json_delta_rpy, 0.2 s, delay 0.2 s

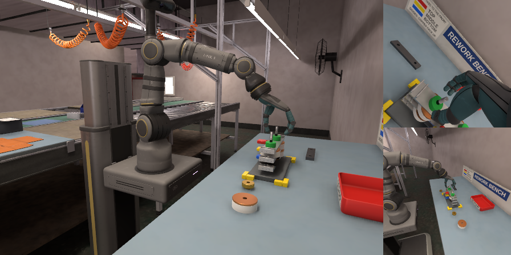R 483 64 113, 0 0 -100, 100 0 0, 44, tips 13 11 104, 17 68 105, 3 67 105. Base. Camera 582 -698 258, -45 87 -19, 89 46 0

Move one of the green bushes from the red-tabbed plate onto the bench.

{"arm": {"position": {"x": 0.0, "y": -0.2, "z": -3.0}, "grip": 0.51, "thumb": {"thumb_x": 0.0, "thumb_y": 2.7, "thumb_z": 0.0}, "index": {"index_x": 0.0, "index_y": -2.5, "index_z": 0.0}, "middle": {"middle_x": 0.0, "middle_y": -3.1, "middle_z": 0.1}}}
